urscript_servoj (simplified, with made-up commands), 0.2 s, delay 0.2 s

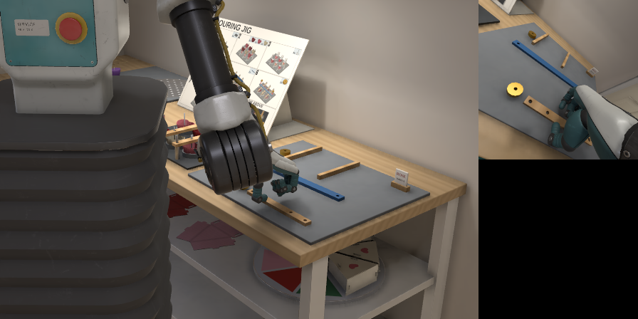R joints -41 17 120 -24 -64 75, 199 -370 819, 0 -1 -100, 60 -80 0, 17, tips 17 24 107, 17 69 108, 7 44 74, -10 41 66, -21 39 60. Torso joints 438. Base. Camera -1097 -270 1447, 92 -2 -38, -1 -100 1
servoj([-0.7183, 0.3044, 2.0866, -0.4121, -1.1099, 1.3057])
rq_move(209)
set_thumb([0.017, 0.024, 0.107])
set_index([0.017, 0.069, 0.108])
set_middle([0.007, 0.044, 0.074])
set_ring([-0.010, 0.041, 0.066])
set_little([-0.021, 0.039, 0.060])
set_torso([0.438])
set_base([0.000, 0.000, 0.0000])

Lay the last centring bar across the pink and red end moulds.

servoj([-0.7112, 0.2942, 2.0574, -0.4114, -1.0845, 1.3077])
set_base([0.000, 0.000, 0.0001])
